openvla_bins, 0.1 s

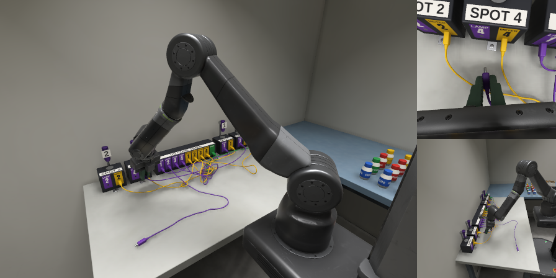R -277 161 899, -23 75 62, 72 -30 63, 11. Base. Camera 585, -2 -91 -40

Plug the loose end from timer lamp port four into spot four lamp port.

118 134 136 128 141 135 0 128 128 128
